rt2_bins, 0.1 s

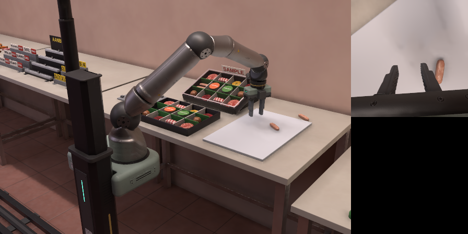R 578 -233 83, -1 1 -100, 90 -43 -1, 40. Base. Camera -831 -1109 762, 66 64 -39, 69 -72 -3

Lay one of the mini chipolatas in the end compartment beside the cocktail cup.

0 137 114 122 126 128 123 163 128 128 128
